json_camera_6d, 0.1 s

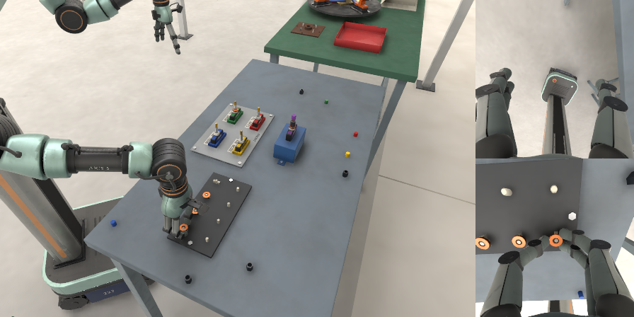R -139 172 774, 0 72 70, -43 63 -65, 14, tips 0 -16 145, 12 15 146, -12 14 146. L -275 -456 1202, 1 71 70, 61 55 -57, 126, tips 0 75 145, 12 -74 147, -12 -74 147. Base. Camera 1512, 0 -71 -70
{"right": {"position": [-0.139, 0.172, 0.774], "rotation": [0.905, 0.296, -0.306, -0.425, 0.633, -0.646], "gripper": 0.014, "thumb": [0.000, -0.016, 0.145], "index": [0.012, 0.015, 0.146], "middle": [-0.012, 0.014, 0.146]}, "left": {"position": [-0.275, -0.456, 1.202], "rotation": [0.792, -0.433, 0.430, 0.611, 0.554, -0.565], "gripper": 0.126, "thumb": [0.000, 0.075, 0.145], "index": [0.012, -0.074, 0.147], "middle": [-0.012, -0.074, 0.147]}, "base": [0.000, 0.000, 0.000]}

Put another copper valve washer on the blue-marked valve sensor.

{"right": {"position": [-0.138, 0.155, 0.765], "rotation": [0.914, 0.282, -0.291, -0.405, 0.640, -0.653], "gripper": 0.000, "thumb": [0.000, -0.010, 0.143], "index": [0.012, 0.011, 0.145], "middle": [-0.012, 0.010, 0.145]}, "left": {"position": [-0.276, -0.456, 1.201], "rotation": [0.792, -0.433, 0.430, 0.611, 0.553, -0.566], "gripper": 0.126, "thumb": [0.000, 0.075, 0.145], "index": [0.012, -0.074, 0.147], "middle": [-0.012, -0.074, 0.147]}, "base": [0.000, 0.000, 0.000]}
